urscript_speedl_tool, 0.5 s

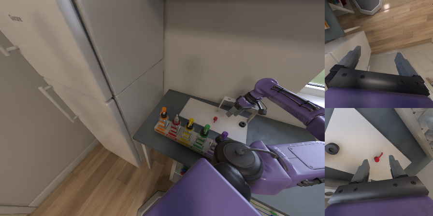R 429 504 435, -30 95 3, -91 -27 -32, 54. L -399 116 26, 0 100 0, -79 0 -61, 94. Base. Head -38 46. Camera 649, 0 72 69, 100 0 0

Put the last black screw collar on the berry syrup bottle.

speedl(in_tool([0.020, -0.227, 0.084, 0.59, -0.54, 0.95]), a=5) # right
rq_move(107) # right
speedl(in_tool([0.000, 0.000, 0.000, 0.00, 0.00, 0.00]), a=5) # left
rq_move(0) # left
set_base([0.000, 0.000, 0.000])
set_head([0.00, 0.00])
